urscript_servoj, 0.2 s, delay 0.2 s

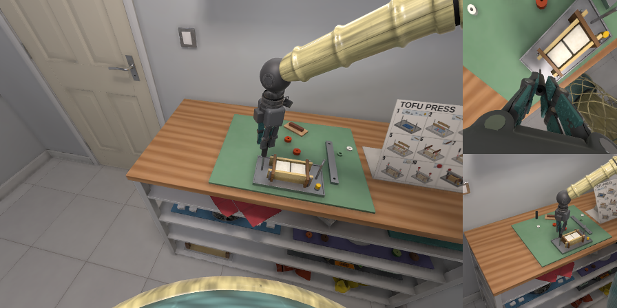R joints 135 24 39 111 -55 -55 -53, 681 -90 172, 0 0 -100, -94 -34 0, 15. Torso joints 648. Base. Camera 132 3 640, 71 3 -70, 5 -100 0
servoj([2.3607, 0.4175, 0.6832, 1.9361, -0.9521, -0.9607, -0.9284])
rq_move(220)
set_torso([0.648])
set_base([0.000, 0.000, 0.0000])

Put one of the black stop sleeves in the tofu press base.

servoj([2.3557, 0.4146, 0.6777, 1.9386, -0.9584, -0.9504, -0.9247])
rq_move(255)
set_base([0.000, 0.000, -0.0002])
